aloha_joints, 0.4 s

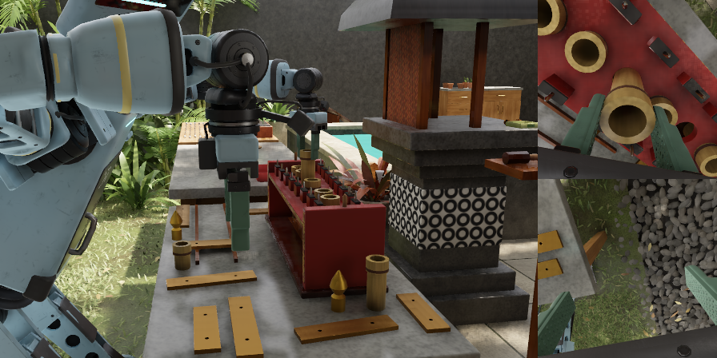R joints 52 108 -17 114 109 -92 17, 351 -507 303, 0 0 -100, 0 -100 0, 110. L joints 132 37 -104 70 103 -89 -119, 618 296 253, 0 0 -100, 50 -87 1, 45. Torso joints 402. Base. Camera 306 -1151 506, 13 97 -22, 99 -14 -1
[2.299, 0.654, -1.813, 1.224, 1.791, -1.555, -2.072, 0.41, 0.915, 1.882, -0.292, 1.982, 1.895, -1.608, 0.304, 1.00, 0.402, 0.000, 0.000, 0.000]

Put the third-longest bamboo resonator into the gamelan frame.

[2.216, 0.661, -1.865, 1.249, 1.763, -1.431, -2.060, 0.32, 0.915, 1.882, -0.293, 1.983, 1.895, -1.607, 0.304, 1.00, 0.402, 0.000, 0.000, 0.000]
